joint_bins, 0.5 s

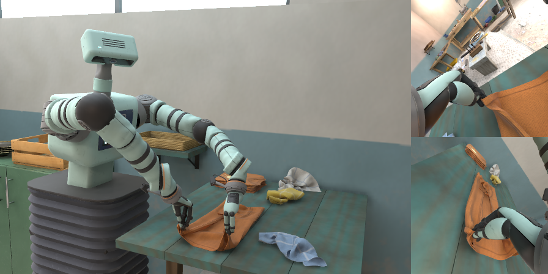R joints 101 55 -121 117 45 -15 56, 420 -92 851, 0 0 -100, 40 91 0, 0, tips 12 39 105, 19 43 106, 4 37 105. L joints 86 13 -81 45 121 -51 -21, 581 -101 865, -1 0 -100, -29 96 0, 0, tips 11 -51 97, 17 -33 101, 5 -30 101. Torso joints 246. Base. Camera 944 -1110 1324, -40 90 -16, 91 41 3

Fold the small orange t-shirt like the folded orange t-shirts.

126 124 123 115 127 140 121 0 128 128 128 128 128 128 128 128 128 121 127 130 135 126 128 116 0 128 128 128 128 128 128 128 128 128 128 128 128 128
